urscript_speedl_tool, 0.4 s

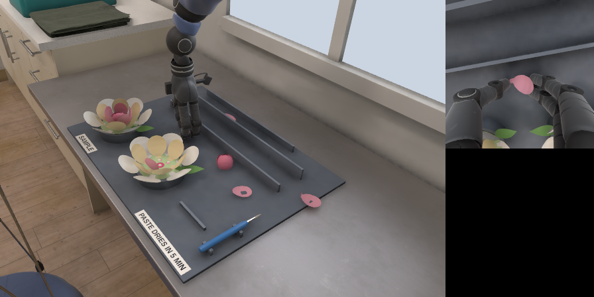R -95 599 909, 0 100 0, 40 0 -92, 36, tips 0 -30 176, 15 29 177, -15 29 177. Base. Camera 634, 2 60 80, 100 -3 0

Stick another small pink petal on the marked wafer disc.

speedl(in_tool([0.001, -0.008, -0.032, 0.00, 0.00, 0.00]), a=5)
rq_move(231)
set_thumb([0.000, 0.026, 0.000])
set_index([0.000, -0.024, -0.001])
set_middle([0.000, -0.025, -0.001])
set_base([0.000, 0.000, 0.000])
